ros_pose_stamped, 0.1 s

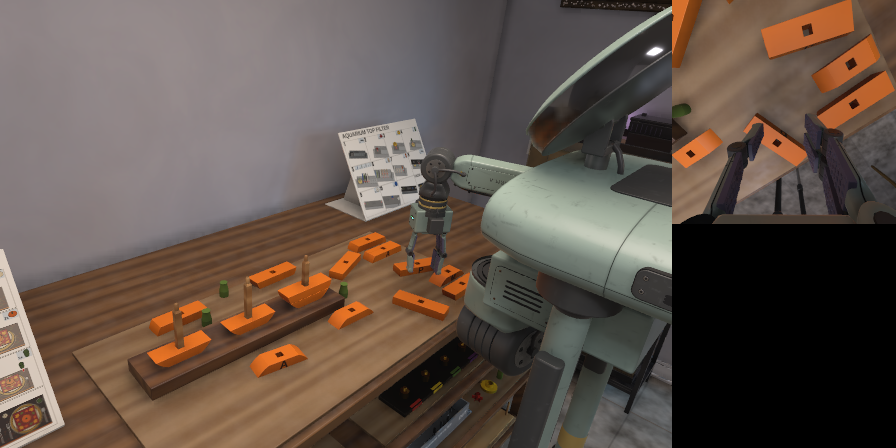R 525 -212 99, 0 0 -100, -60 -80 0, 51. Base. Camera -34 686 654, 63 -66 -41, -71 -71 6
pose: {position: {x: 0.5246, y: -0.2121, z: 0.0986}, orientation: {x: -0.948, y: 0.319, z: 0.000, w: 0.002}}
gripper: {position: 0.0514}
base: {forward: 0.0000, left: 0.0000, turn_left: 0.000}

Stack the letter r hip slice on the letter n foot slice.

pose: {position: {x: 0.4945, y: -0.2719, z: 0.0872}, orientation: {x: -0.837, y: 0.546, z: 0.001, w: 0.001}}
base: {forward: 0.0000, left: -0.0001, turn_left: 0.000}
